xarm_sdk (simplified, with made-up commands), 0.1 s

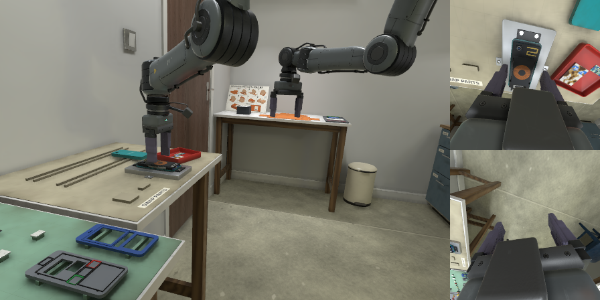R 461 -120 165, 0 0 -100, 0 -100 0, 94. L 320 361 52, 0 0 -100, 86 -51 0, 70. Base. Camera -488 376 268, 94 -26 -24, -25 -97 4
right.set_servo_cartesian([461.2, -120.1, 164.7, 180.0, 0.0, 0.0])
right.set_gripper_position(850)
left.set_servo_cartesian([319.7, 361.3, 51.8, 179.9, -0.2, 59.5])
left.set_gripper_position(635)
base.move(0.0, 0.0, 0.0)

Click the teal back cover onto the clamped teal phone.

right.set_servo_cartesian([461.9, -120.3, 164.8, 180.0, 0.0, 0.0])
left.set_servo_cartesian([356.9, 383.1, 55.5, 180.0, -0.2, 59.6])
base.move(0.0, 0.1, 0.0)
